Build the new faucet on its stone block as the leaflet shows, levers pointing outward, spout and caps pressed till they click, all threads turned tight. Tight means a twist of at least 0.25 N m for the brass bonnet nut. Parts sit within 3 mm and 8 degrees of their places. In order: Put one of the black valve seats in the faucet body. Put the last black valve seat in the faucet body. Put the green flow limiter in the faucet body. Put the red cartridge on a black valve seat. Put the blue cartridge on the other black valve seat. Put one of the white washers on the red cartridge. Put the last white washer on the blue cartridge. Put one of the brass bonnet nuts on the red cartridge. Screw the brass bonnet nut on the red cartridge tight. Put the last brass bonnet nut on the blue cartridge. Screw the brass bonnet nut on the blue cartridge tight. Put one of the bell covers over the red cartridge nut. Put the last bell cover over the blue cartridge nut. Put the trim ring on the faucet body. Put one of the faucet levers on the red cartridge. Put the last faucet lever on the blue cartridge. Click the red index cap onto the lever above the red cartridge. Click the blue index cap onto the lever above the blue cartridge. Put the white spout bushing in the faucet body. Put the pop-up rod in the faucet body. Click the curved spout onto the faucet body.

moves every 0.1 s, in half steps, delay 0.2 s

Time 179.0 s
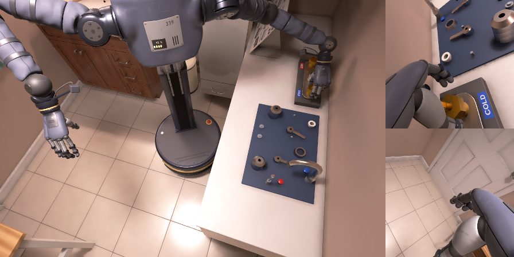C561 R377675336500600500522500402096t515488623i521606624m504606625r487607622l472604602e334578411 L632734427500600500509500600065t511496624i523416626m506416625r490460566l479461559e570662483

L528498455t497491500
L500500452t499489500
L476498455t502487500
L458496464t506484501
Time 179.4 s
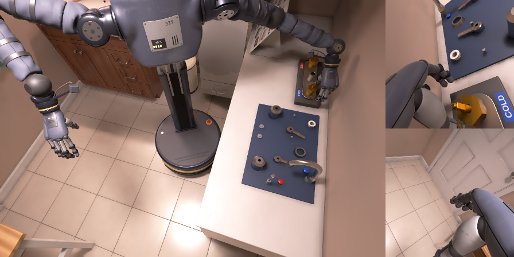C561 R378675336500600500522500402096t515488623i521606624m504606625r487607622l472604602e334578411 L639734422500600501509499600069t512500624i523416626m506416625r490460566l479461559e576661475

L448498489t508490501
L449502516t512494501
L464502536t508500500
L482504545t504505500e480492533
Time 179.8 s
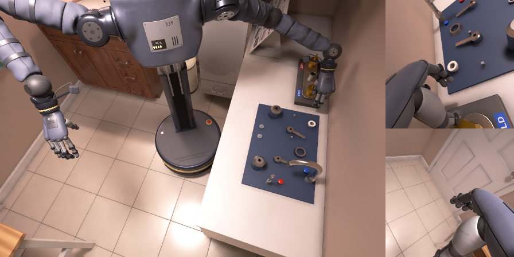C561 R377675336500600500522500402096t515488623i521606624m504606625r487607622l472604602e334578411 L632733415501600500510500599051t513482624i523416626m506416625r490460566l479461559e574663477

L504502544t500507500
R502500498 L524504539t496512501
L537502526t494510500
L546500506t491509500
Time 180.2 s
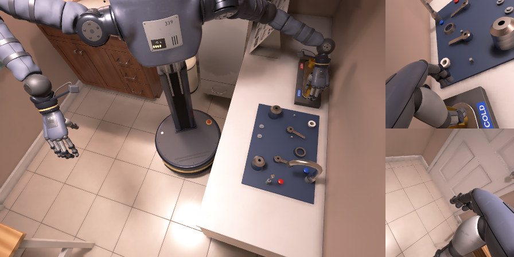C561 R377675336500600500522500402096t515488623i521606624m504606625r487607622l472604602e334578411 L629733425500600500509500600054t521485624i523416626m506416625r490460566l479461559e569662484

L553502491t485514500
L549500474t480515500
L540500462t471513500
L518502457t469510500
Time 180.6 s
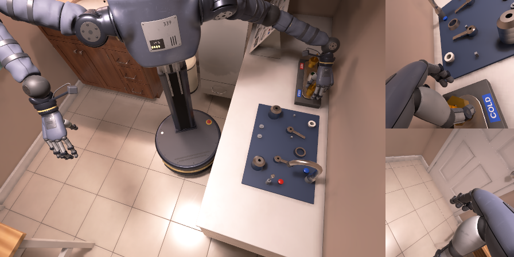C561 R376675336501600500522500402096t515488623i521606624m504606625r487607622l472604602e333578411 L635733425499600500508500600056t537487623i523416626m506416625r490460566l479461559e573662479

L494500458t467504499
L477498471t468496499
L467498484t474490498
R502498500 L466498502t481488498
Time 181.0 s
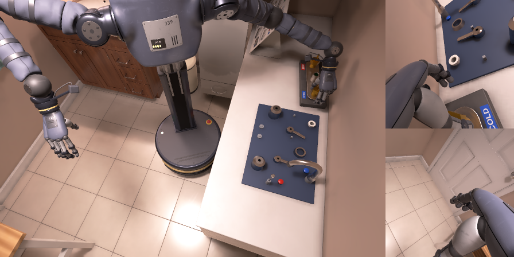C561 R377675336500600500522500403096t515488623i521606624m504606625r487607622l472604602e334578411 L635734418500600501507499600073t519504624i523416626m506416625r490460566l479461559e575662476

L471498523t488488498
L486498537t496491499
L502500544t507495501
L520500537t515500503
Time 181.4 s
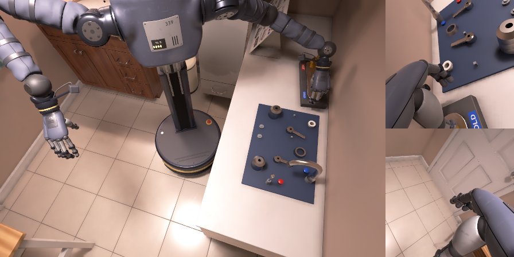C561 R377675336500600500522500402096t515488623i521606624m504606625r487607622l472604602e334578411 L629733420500600500509500600060t498491622i523416626m506416625r490460566l479461559e570663482

L535502526t515502503
L531500512
Lt504501500e512492495
R500500500
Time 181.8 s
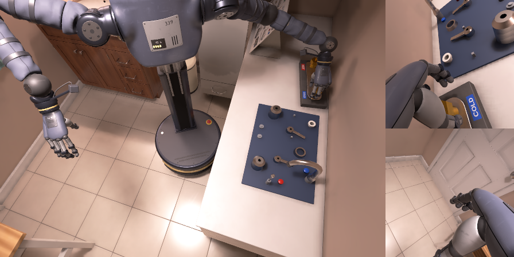C561 R377675336500600500522500402096t515488623i521606624m504606625r487607622l472604602e334578411 L633733426500600500510500600060t512490624i523416626m506416625r490459566l479461559e571662482

Lr499501501
Lt501498500i500501500m500502500
L504502506500496502500t501497500m500501500r500501500
L506504506500492502500t501484499i500507500m500507499r500501498l500500499
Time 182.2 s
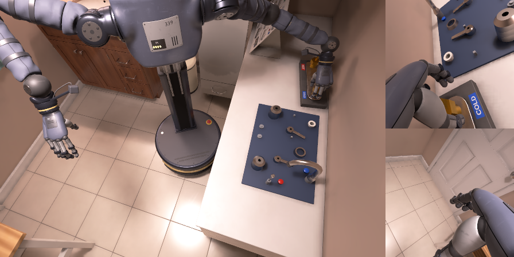C561 R377675336500600500522500402096t515488623i521606624m504606625r487607622l472604602e334578411 L634733426501600500510500599060t514491624i523416626m506416625r490459566l479461559e572661481

L512504507500484500500t502469494i499515498m500514497r500500497l500500497
L516504509498476502500t503463490i499520497m499519495r500500497l501500497
L519504513498470502500t499512501i501497500m500496501r500502500l500500501
L523504517500466500500t496527504r500503501l500500502
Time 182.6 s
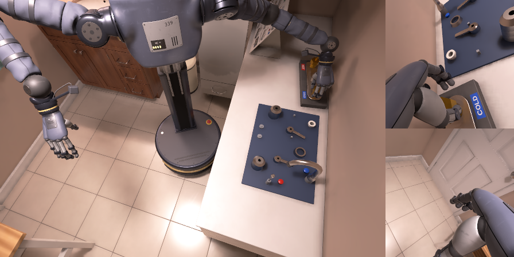C561 R377675336500600500522500402096t515488623i521606624m504606625r487607622l472604602e334578411 L635733426501600501503499600027t517469622i523427625m506427623r490457565l479461558e572661482

L523508517500466502500t492534504r500504502
L520508509498468502500t491524500l500500501
L514502503498476500500t498504500
L506498500500484498500t501494500i500499500
